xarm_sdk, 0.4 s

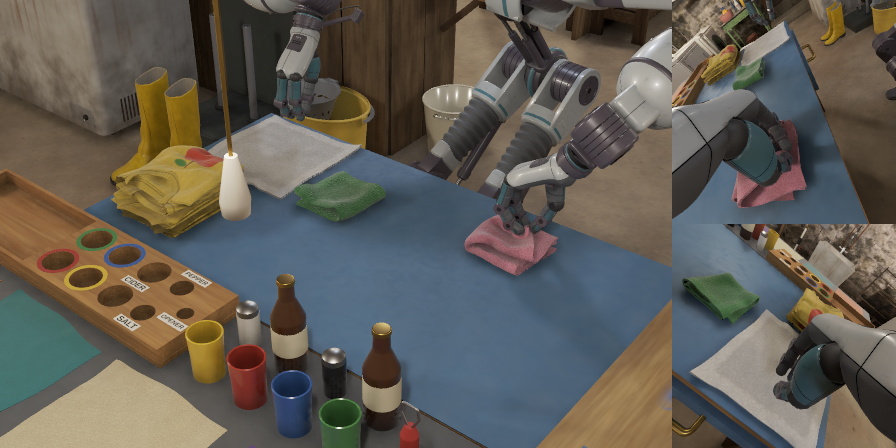R 608 4 881, 1 0 -100, 94 35 1, 10, tips 21 43 153, 29 74 154, 6 73 154. L 513 580 832, -1 1 -100, -38 92 1, 2, tips 23 -51 149, 30 -72 152, 6 -75 152. Base. Camera 1669 1528 1805, -50 -67 -55, -79 61 -3
right.set_servo_cartesian([607.9, 4.1, 881.0, 179.7, -0.1, 110.8])
right.set_gripper_position(70)
right.move_thumb(21.3, 42.9, 153.1)
right.move_index(29.4, 73.5, 154.2)
right.move_middle(5.6, 72.8, 154.1)
left.set_servo_cartesian([512.5, 579.7, 831.9, 179.5, -0.5, -157.6])
left.set_gripper_position(18)
left.move_thumb(22.9, -51.1, 148.6)
left.move_index(30.1, -72.5, 151.9)
left.move_middle(5.7, -75.4, 151.7)
base.move(0.0, 0.0, 0.0)

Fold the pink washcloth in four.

right.set_servo_cartesian([608.1, 4.4, 881.0, 179.7, 0.0, 110.8])
right.set_gripper_position(73)
right.move_thumb(21.6, 43.3, 153.3)
right.move_index(29.3, 73.7, 154.3)
right.move_middle(5.6, 73.0, 154.2)
left.set_servo_cartesian([514.2, 576.0, 829.8, 179.3, -0.5, -157.6])
left.set_gripper_position(0)
left.move_thumb(23.7, -63.7, 144.7)
left.move_index(29.2, -61.7, 149.0)
left.move_middle(6.2, -69.7, 150.6)
